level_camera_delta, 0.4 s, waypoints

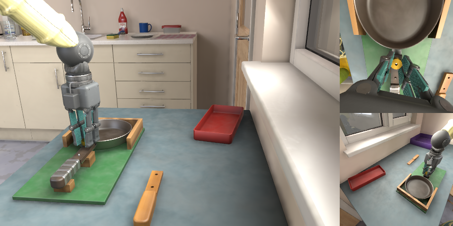R -231 332 768, 0 100 0, 93 0 -37, 23. Camera 409, -1 33 94, 100 3 0

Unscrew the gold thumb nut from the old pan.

R500500501500462500495
